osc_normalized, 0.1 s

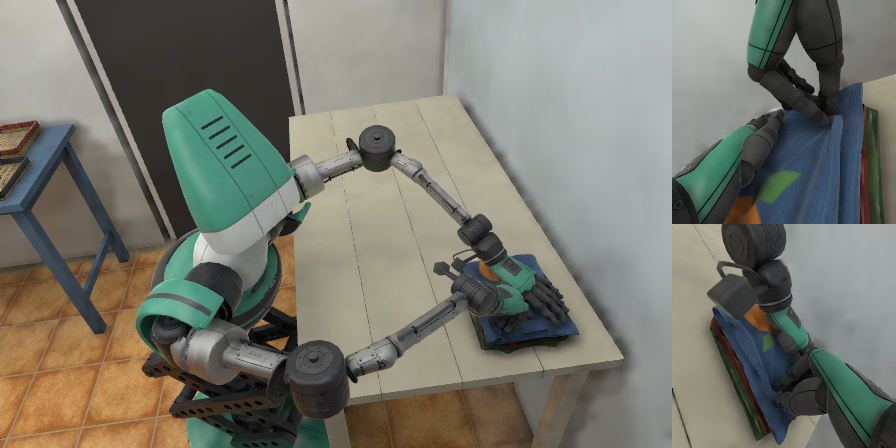R 658 81 853, 4 4 -100, 61 79 5, 0, tips 14 41 125, 22 53 126, 4 46 125, -13 47 122, -27 49 110. L 705 163 802, 18 -10 -98, -87 45 -21, 30, tips 55 -104 74, 27 -143 97, 4 -153 101, -18 -145 97, -40 -122 85. Base. Camera 606 -648 1751, -29 71 -65, 95 29 -11

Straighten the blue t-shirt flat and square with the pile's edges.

[0.000, -0.003, 0.009, 0.000, 0.000, 0.000, 1.00, 0.000, 0.000, 0.000, 0.000, 0.000, 0.000, 0.000, 0.000, 0.000, 0.000, 0.000, 0.000, 0.000, 0.000, 0.000, 0.000, 0.000, 0.000, 0.000, 0.000, 0.000, 0.39, 0.000, 0.000, 0.000, 0.000, 0.000, 0.000, 0.000, 0.000, 0.000, 0.000, 0.000, 0.000, 0.000, 0.000, 0.000, 0.000, 0.000, 0.000]
